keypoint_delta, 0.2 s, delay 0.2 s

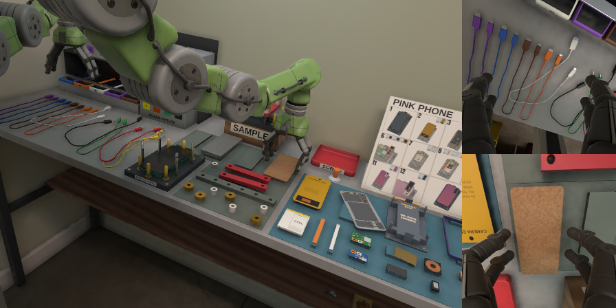R 213 463 882, 0 100 0, -90 0 43, 79, tips 18 -47 146, 18 48 146, -18 47 147, -18 -47 147. L -503 352 1151, 0 100 0, 100 0 -5, 126, tips 18 74 147, 18 -74 147, -18 -74 147, -18 74 147. Base. Camera 498, 5 46 88, 99 -11 0

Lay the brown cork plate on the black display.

R500516500504499499496499503t500500500i500501500m500500500r500500500 L500500500 B500500500
